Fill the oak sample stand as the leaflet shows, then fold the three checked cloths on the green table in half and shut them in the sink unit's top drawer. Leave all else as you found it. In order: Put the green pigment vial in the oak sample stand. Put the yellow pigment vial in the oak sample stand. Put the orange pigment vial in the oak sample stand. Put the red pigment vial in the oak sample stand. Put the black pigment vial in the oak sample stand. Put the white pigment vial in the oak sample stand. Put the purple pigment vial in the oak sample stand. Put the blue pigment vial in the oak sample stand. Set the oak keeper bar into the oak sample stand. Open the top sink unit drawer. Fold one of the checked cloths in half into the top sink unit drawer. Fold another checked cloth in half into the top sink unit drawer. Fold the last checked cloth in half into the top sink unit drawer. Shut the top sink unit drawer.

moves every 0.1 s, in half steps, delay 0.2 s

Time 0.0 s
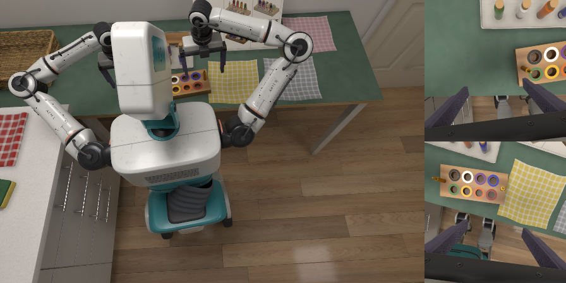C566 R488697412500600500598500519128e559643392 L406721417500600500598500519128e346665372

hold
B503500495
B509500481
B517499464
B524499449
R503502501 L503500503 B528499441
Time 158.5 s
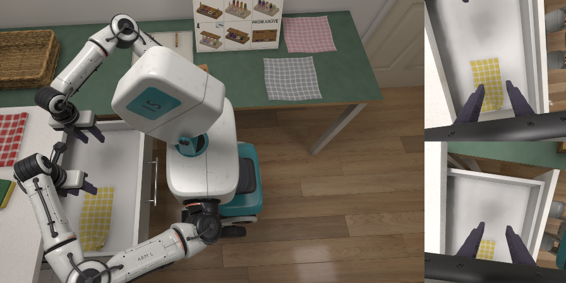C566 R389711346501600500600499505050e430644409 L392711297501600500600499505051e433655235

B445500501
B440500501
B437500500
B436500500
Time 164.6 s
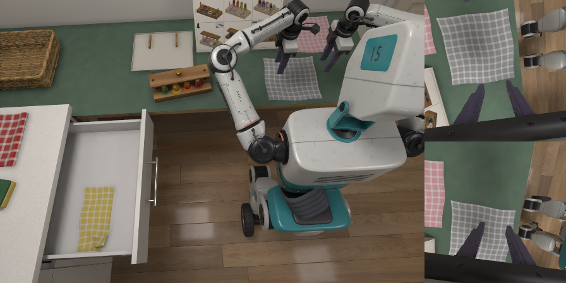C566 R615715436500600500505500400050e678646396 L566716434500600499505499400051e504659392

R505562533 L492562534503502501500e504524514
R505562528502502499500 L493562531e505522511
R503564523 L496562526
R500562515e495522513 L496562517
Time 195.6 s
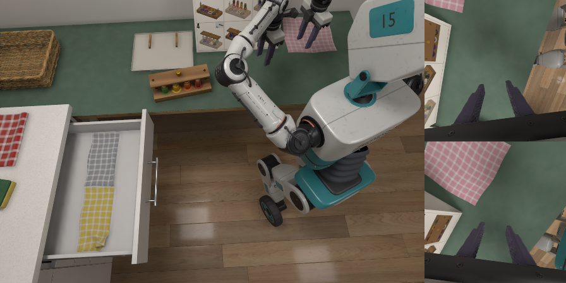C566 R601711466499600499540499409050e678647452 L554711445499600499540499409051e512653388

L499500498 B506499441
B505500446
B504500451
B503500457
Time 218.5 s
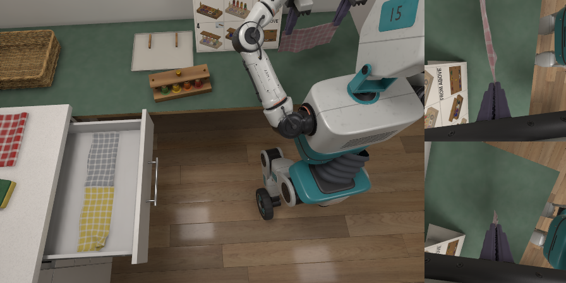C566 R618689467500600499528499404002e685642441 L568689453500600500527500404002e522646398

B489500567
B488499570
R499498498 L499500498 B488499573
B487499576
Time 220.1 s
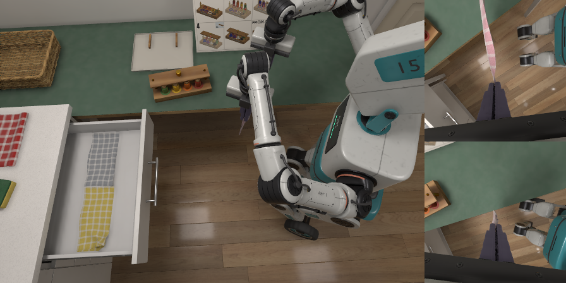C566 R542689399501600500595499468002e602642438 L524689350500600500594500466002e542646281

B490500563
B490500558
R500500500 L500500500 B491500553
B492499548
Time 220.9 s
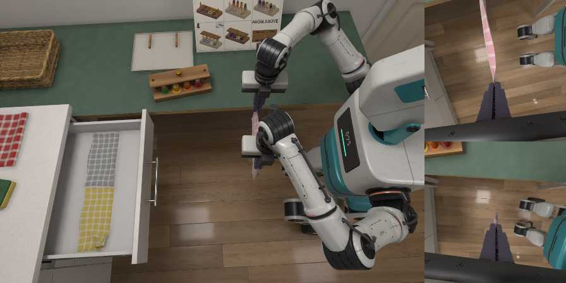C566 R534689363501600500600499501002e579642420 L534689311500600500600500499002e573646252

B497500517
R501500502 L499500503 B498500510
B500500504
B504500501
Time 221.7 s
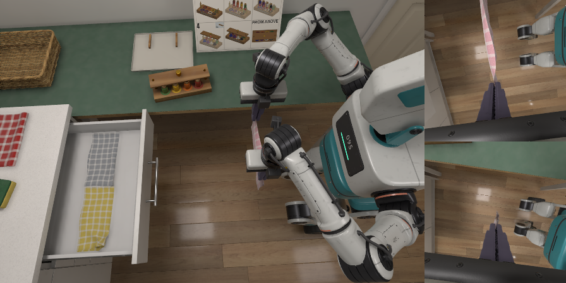C566 R531689357500600500600500505002e572642416 L533689305500600500600500505002e575646248

B537500500
B543500500
B549500501
B554500501
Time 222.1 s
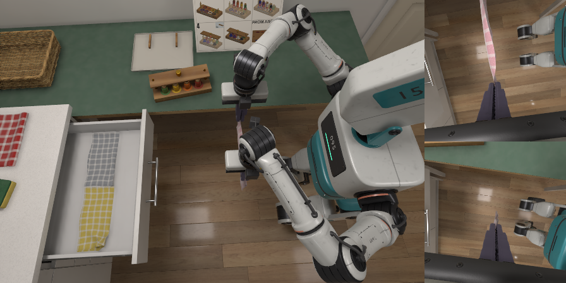C566 R517689356500600500600500505002e560642416 L519689304500600500600500505002e564646247

B558500500
B561500500
B564500500
B567500500
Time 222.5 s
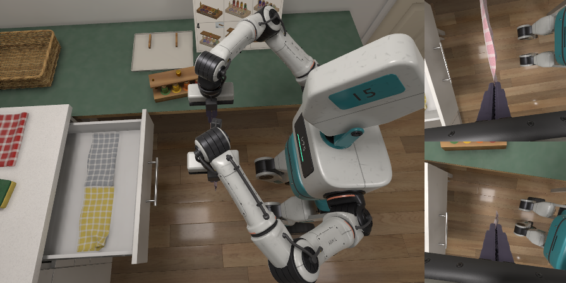C566 R492689355500600500600500506002e536642415 L494689303500600500600500505002e540646246

B569500500
B570500500
B570500501
B569500501
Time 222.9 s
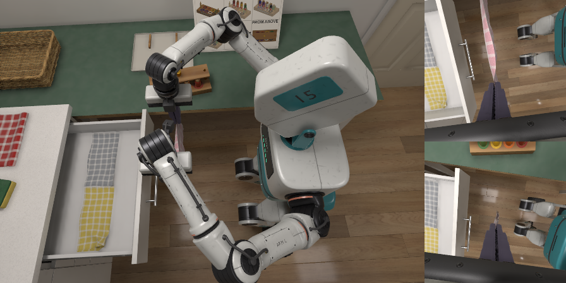C566 R457689354501600500600499506002e498642413 L460689302500600500600500505002e502646245

B568500500
B566500500
B563500500
B560500500
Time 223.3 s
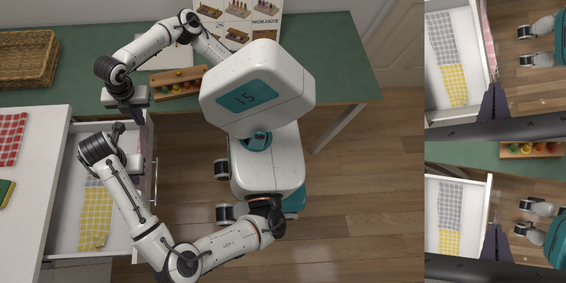C566 R427689352501600500600499506002e468642412 L429689301500600500600500505002e472646244

B557500500
B552500500
B547500500
B541500500
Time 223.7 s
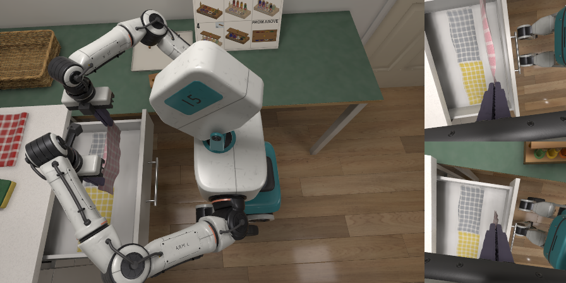C566 R401689351501600500600499506002e442642411 L403690299501600500600499505002e446646243

B535500501
B529500501
B522500500
B515500499
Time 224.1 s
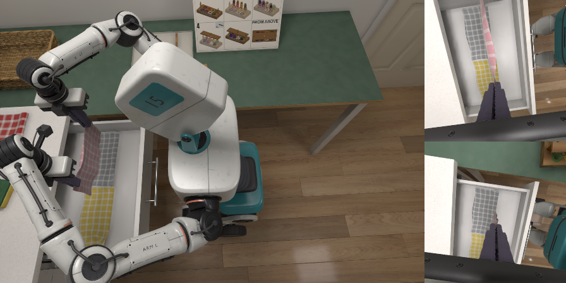C566 R386689351501600500600499506002e429642410 L388690299501600500600499505002e433646242

B508500500
hold
hold
hold
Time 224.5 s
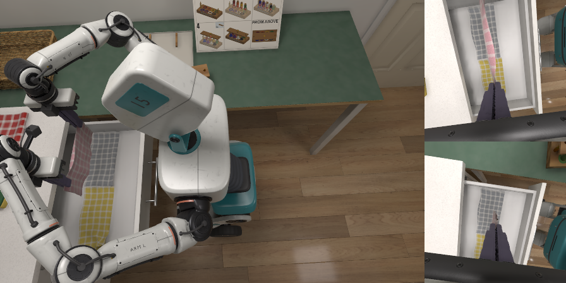C566 R380689350501600500600499506002e421642410 L383690299501600500600499505002e426646242

hold
hold
hold
hold
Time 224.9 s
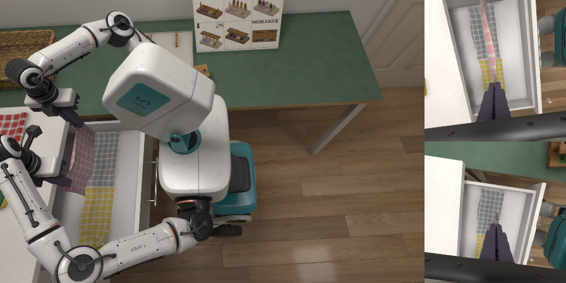C566 R381689350501600500600499506002e421642410 L383689299500600500600500505002e426646242

hold
hold
hold
hold
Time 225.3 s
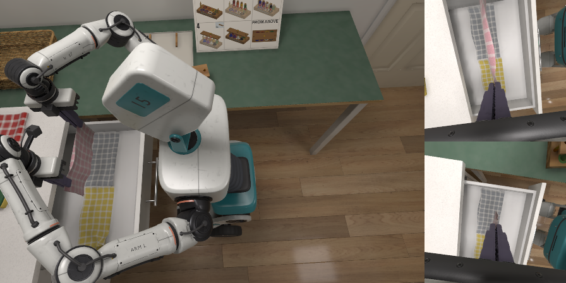C566 R381689350501600500600499506002e421642410 L383689299500600500600500505002e426646242

hold
hold
hold
hold
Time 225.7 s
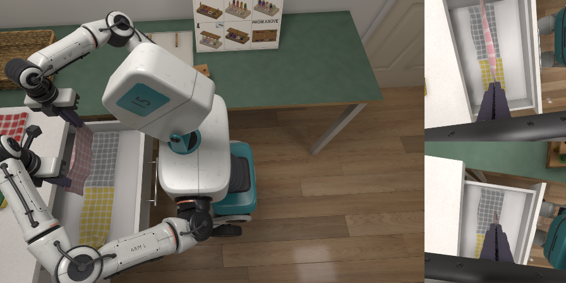C566 R381689350501600500600499506002e421642410 L383689299500600500600500505002e426646242

hold
hold
R495504504 L495504504
R490508508 L490508508
R480516515499500503500 L483516516499500503500
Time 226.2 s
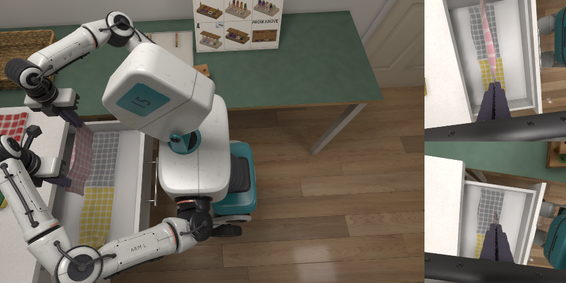C566 R380689351501600500600499506002e421643410 L383690299500600500600500505002e425646242

R472522520500498504500 L474522522500498504500
R466528527500498504500 L468526526500498504500
R463530531500500504500 L463530531500500504500
R461532531500498504500 L462532533500500504500
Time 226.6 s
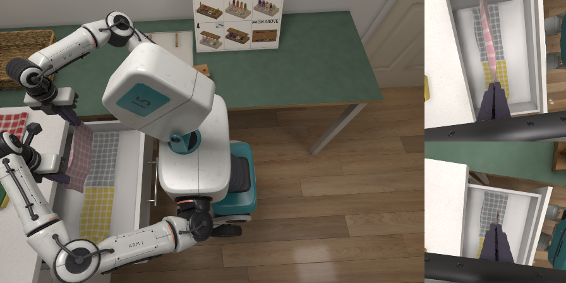C566 R376693354499600500600501507002e420644412 L378693303499600500600501506002e423647245

R461532531500498504500 L463532531500498506500
R461532531500500504500 L463532531500498506500
R463534531500500504500 L465534530
R466540527500498506500 L468540526500500504500e487512527
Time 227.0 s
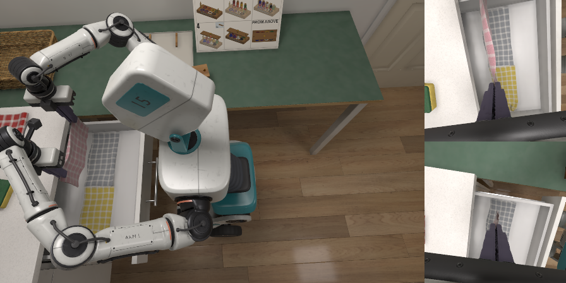C566 R366701362496600499600505507002e418650417 L369701311495600499600505507002e418651254

R470546521 L470544521500498506500
R478550516500498504500 L478548516500498506500
R483552511e498518516 L483554511
R488552507499500503500e499514513 L490552506
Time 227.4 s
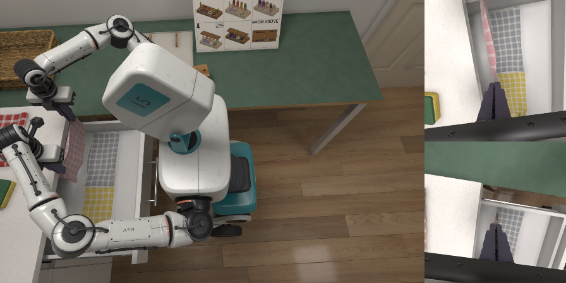C566 R359712367492600499599508508002e417655421 L363711316492600499599508507002e415655258

R494548502499500503500 L494548502499500503500
R498538501 L497540499
R498530501 L500530500501500502500
R499522498 L498520501
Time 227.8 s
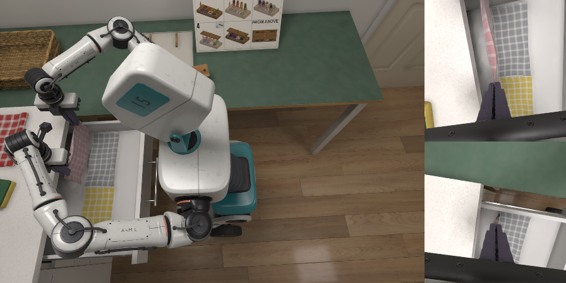C566 R358722368491600499599509508002e416659423 L361722316490600498599510507002e413659257

R499512498501500502500 L500512500
R500504500
hold
hold
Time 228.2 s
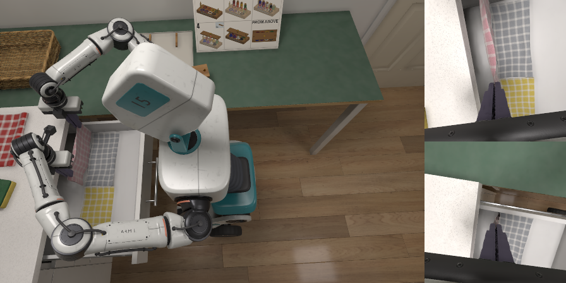C566 R358725368490599499599510508002e416660424 L361725317490599499599510507002e412661257

hold
R504506500 L504506500
R509512501499500503500 L509512501499500503500
R516518502500500504500 L515518500500500504500e505494487
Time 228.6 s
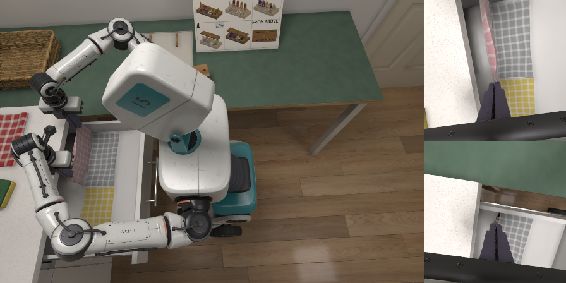C566 R358725368490599499599510508002e416660424 L361725317490599499599510507002e412661257

R520522502500500504500 L520522500500500504500
R522524502500500504500 L520524502500500504500
R522526502499500503500 L520524502500500504500
R520524502500500504500 L522524502500500504500
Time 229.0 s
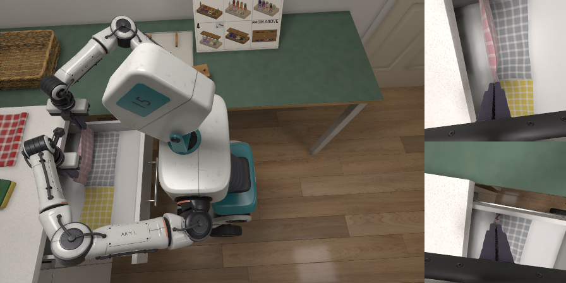C566 R362730369486599499599514508002e418661428 L365731317486599498599514507002e413661253

R520524502500500504500 L522524502500500504500
R522522502500500504500 L522524502500500504500
R524524501499500503500 L522522502
R524522501499500503500 L523520503501500502500
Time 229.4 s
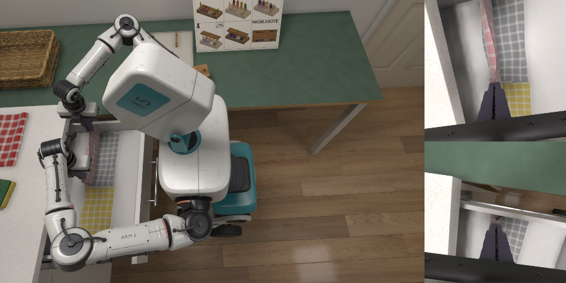C566 R367736369483599499598517508002e420663432 L370736317483598498598518507002e414661250

R525522503499500503500 L524522501500500504500
R525520503500500504500 L524522501e503494497
R525520503 L525520503499500503500
R525520503499500503500 L525520503499500503500
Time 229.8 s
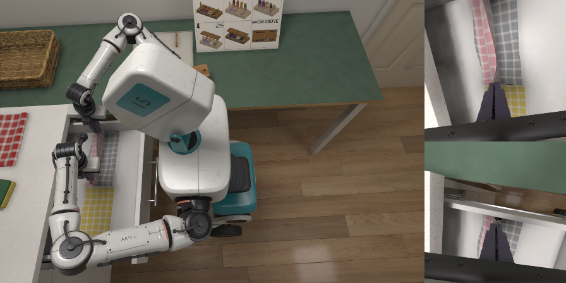C566 R372741369480598498598520507002e422664436 L376741317480598498598520507002e414661249

R525522503499498503500 L525520503
R525522503 L524520501501500502500
R524520501501500502500e507498506 L524522501502500504500
R526520500500500504500 L525522503500500504500
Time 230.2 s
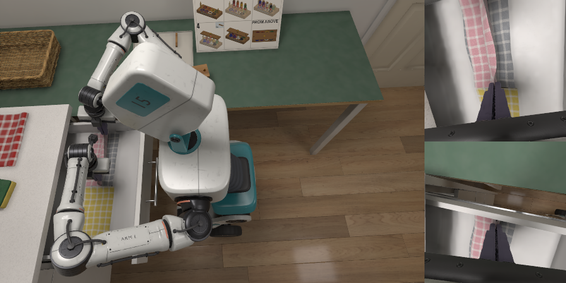C566 R378746370478598497597522508002e424666438 L381745318478598498597522507002e414661249

R527520502500500504500 L525520503
R525520503 L525518503499500503500
R524520501501500502500 L524520501
R522520502 L522518502501500502500
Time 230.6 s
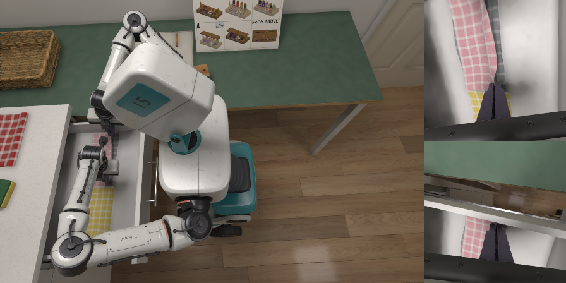C566 R383750370476597497597524508002e425666440 L387750318476597498597525507002e414661249

R519516503499500503500 L520516500501500502500
R513510501 L513512501499500503500e500494504
R509506501 L507508501e499496507
R503504501 Le499498503
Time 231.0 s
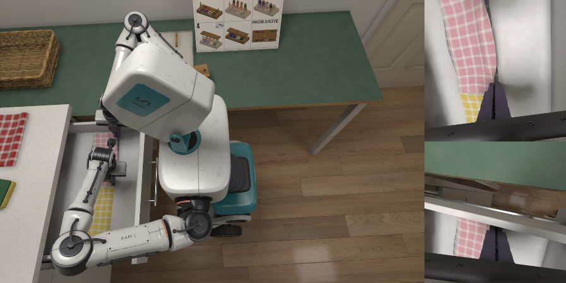C566 R387753370474597497596526508002e426667441 L391753318474597498596526507002e414662249

hold
hold
L500500500
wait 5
R500500500501500502518 L500500500500500500518
hold
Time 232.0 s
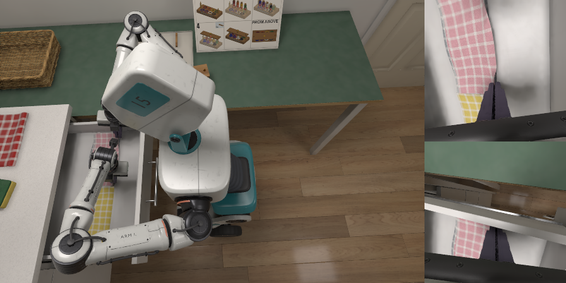C566 R388754370474597497596526508002e426668442 L391754319474596497596526507002e413661250

R500500500500500500500
hold
hold
hold
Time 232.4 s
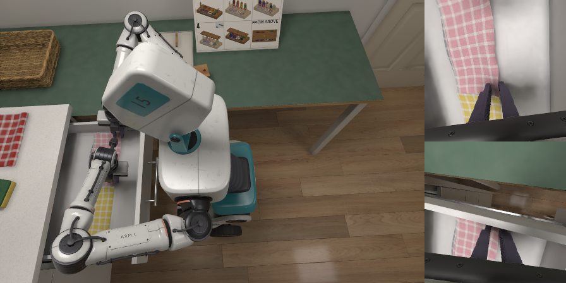C566 R388754370474596497596527508020e426668441 L391754319474596497596526507020e413661250

R500496500 L503494501
R502492499 L504488500
R504486500 L506476500
R507480501500500500503 L507464501502500499504
R507472501 L509454501501500493500
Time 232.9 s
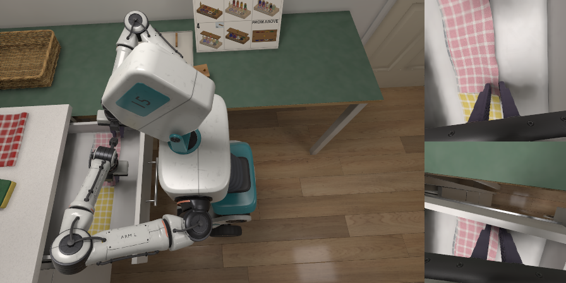C566 R389752370474596497596526508020e426667442 L392751319474596497596527507020e414660250

R507466501501500497507 L508444499502500488508
R504462500501500493500 L506440498500500485500
R504462500501502491505 L504440494502502484506e514484486
R504462500502502488500 L502448478502502484500
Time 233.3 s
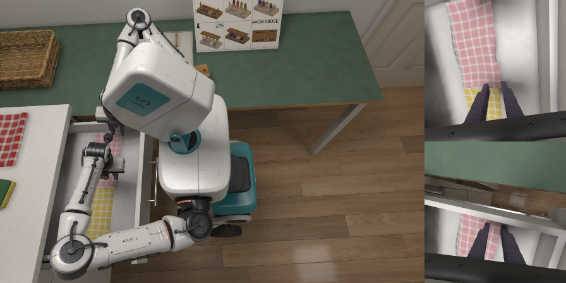C566 R390746371475597498596525508027e428665443 L394741318479598499598521507028e416657247

R502460499502500488506 L500458459501500487506
R500462500502500488500e503480492 L497474447501500491500
R500462500501502491507 L497486441500500494506
R500462500501502491500 L495492437500500496500
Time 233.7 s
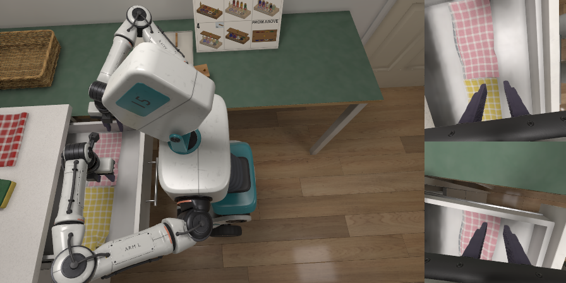C566 R391736371484599499598516507038e429661441 L394730310491600500599509506040e421656238

R498462501502500490509 L495496435500500496505
R496462500501500491500 L495496435e527508454
R496462500501500493511 L495496437498498496506e528506458
R494462502501500493500 L495494437498500496500e529510460
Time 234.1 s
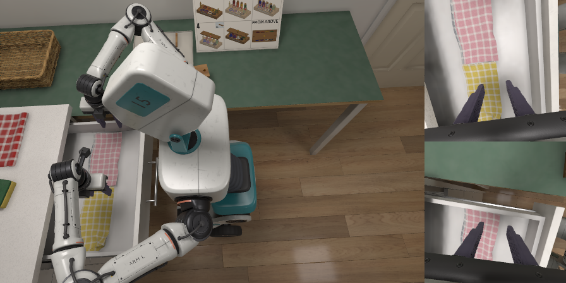C566 R390728370490600499599510507054e429658440 L393728298494600501600506506051e424658229

R494462500501500493511 L495494435500500496506e529514460
R493464499500500496500 L495494437500500496500e528514463
R491464499500500496510 L495496437498500496505e527512467
R492464501500500496500 L494496440
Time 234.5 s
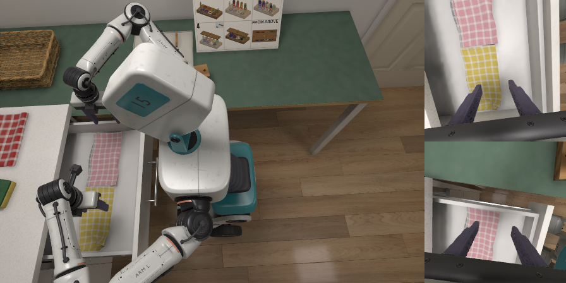C566 R389719371496600499600504507076e428655437 L391727282497600501600503506063e433662217

R492466501500500496504 L496496443499500498500
R494476500500500496500 L498496458498500496500
R497486499501500497500 L498498475
R498494501 L499500487
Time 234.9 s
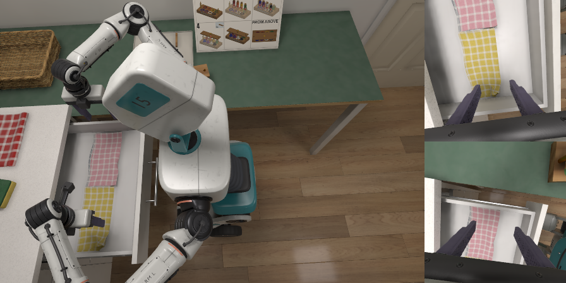C566 R387712371500600499600500507090e428653434 L390726270499600501600501506068e438664211

hold
hold
hold
L493508494500500500490
L488520486502500499466
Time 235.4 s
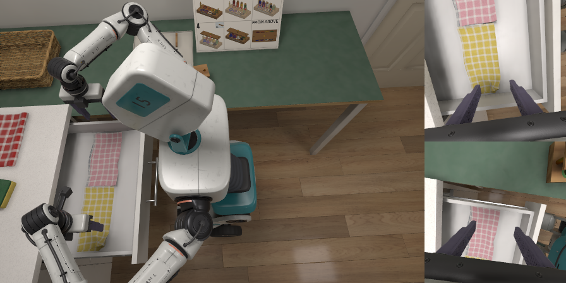C566 R387711371500600500600500507090e428653434 L390726268500600500600500506068e438665210

L481532475
L474538470500498500460
L474542470500498500460
L474542470500500500460e498512496
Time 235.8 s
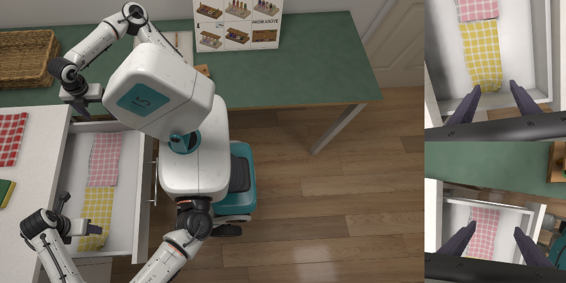C566 R387711371500600500600500507090e428653434 L387731264500600501600500507058e438669209

L480546474498500501472
L486550482
L492550490
L498542494
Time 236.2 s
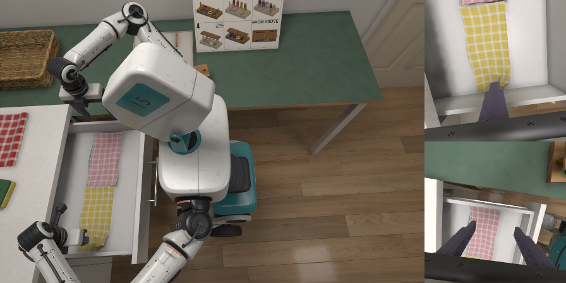C566 R387711371500600500600500507090e428653434 L382741258501600500600499507000e438672208

L499530498
L500518500
L500508500
hold
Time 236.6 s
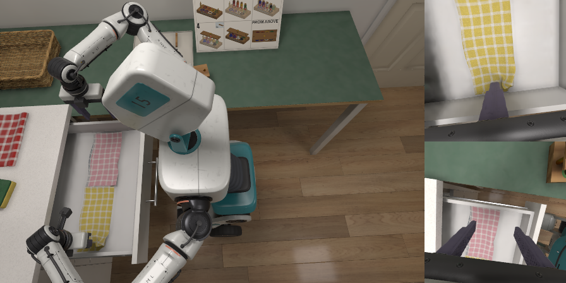C566 R387711371500600500600500507090e428653434 L381749257500600500600500507000e437675208

hold
hold
L504502500
L509506501
L509506501
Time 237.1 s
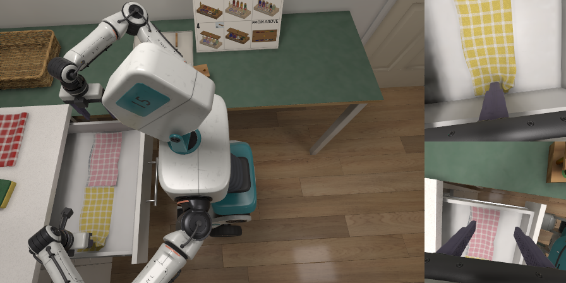C566 R387711371500600500600500507090e427653434 L381750257500600500600500507000e437676207

L508506499
L511506500
L511506500
L509506501
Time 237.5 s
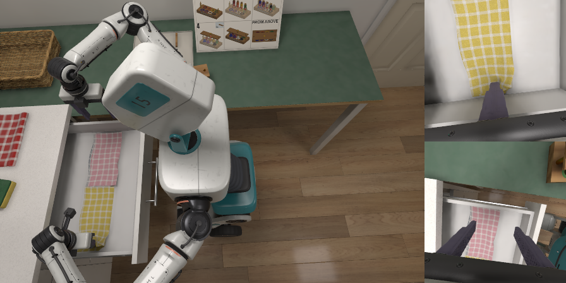C566 R387711371500600500600500507090e427653434 L383752257500600500600500507000e439676206

L509506501500502500500
L508506499
L508506499
L509506501
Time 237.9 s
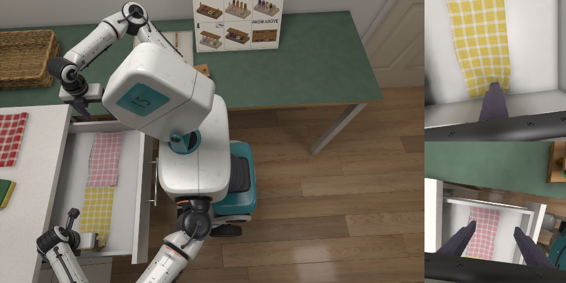C566 R387711371500600500600500507090e427653434 L386753257500600500600500506000e440677205

L509506501
L509506501
L509508501
L508508499
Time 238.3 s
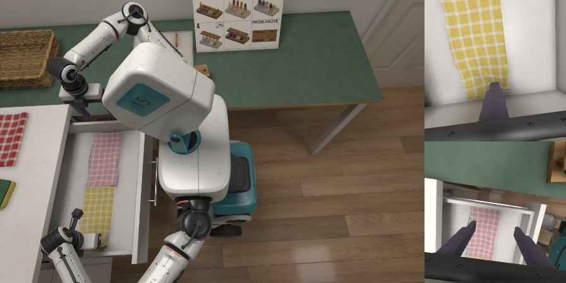C566 R387711371500600500600500507090e427653434 L387754257500600500600500506000e441677205

L510508498
L511508500
L509508501
L497500499
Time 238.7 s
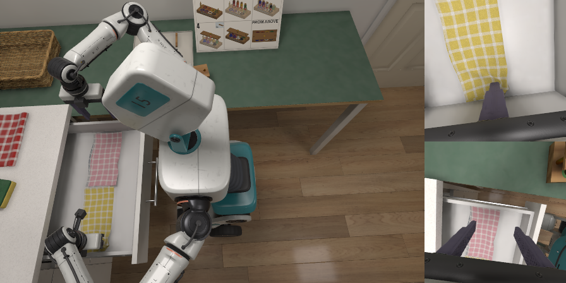C566 R387711371500600500600500507090e427653434 L389756257500600500600500506000e442678204

L496500500
hold
hold
hold
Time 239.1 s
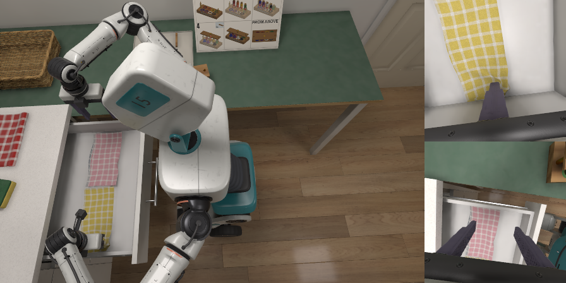C566 R387711371500600500600500507090e427653434 L389756257500600500600500506000e442678204

hold
L500494500
L500484500
L500470500
L500458500
L501448502
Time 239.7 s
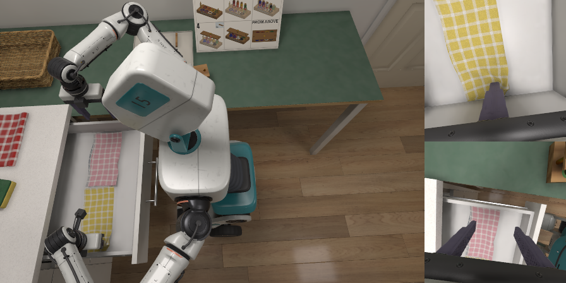C566 R387711371500600500600500507090e427653434 L389753257500600500600500506000e442677204

L500442506501500502511
L504442516
L509444522500500500524e496472510
L511448528e491470515
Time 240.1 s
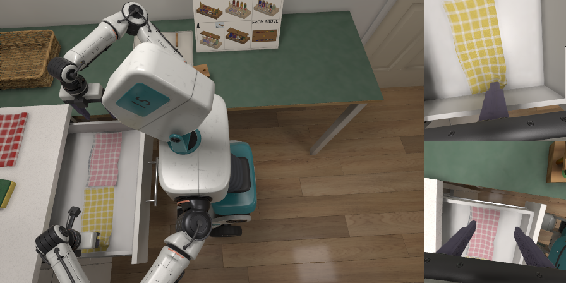C566 R387711371500600500600500507090e427653434 L390741258499600500600501506000e443674204

L510450530499500498530e489474515
L511454532e488474518
L510458530500500500504
L509468522
